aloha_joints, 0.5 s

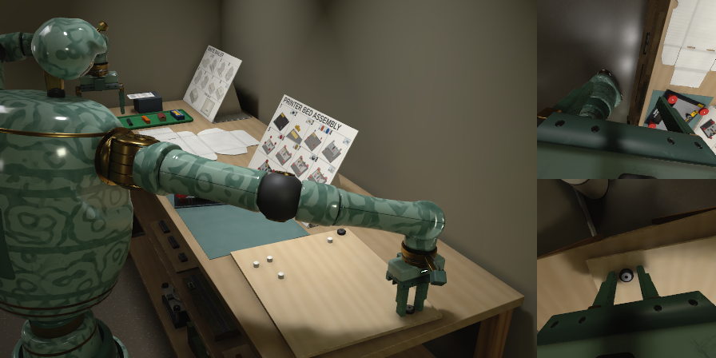R joints 85 86 -95 41 -100 90 -130, 312 -773 23, 1 1 -100, -83 56 0, 36. L joints 143 55 -118 108 149 -109 135, 463 286 239, 0 0 -100, 78 -62 0, 110. Torso joints 258. Base. Camera -611 -983 720, 78 48 -41, 52 -85 1
[2.489, 0.952, -2.064, 1.892, 2.596, -1.904, 2.351, 1.00, 1.484, 1.496, -1.665, 0.716, -1.749, 1.565, -2.261, 0.32, 0.258, 0.000, 0.000, 0.000]

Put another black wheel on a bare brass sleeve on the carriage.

[2.489, 0.952, -2.065, 1.892, 2.596, -1.904, 2.351, 1.00, 1.482, 1.494, -1.665, 0.711, -1.747, 1.565, -2.263, 0.00, 0.258, 0.000, 0.000, 0.000]
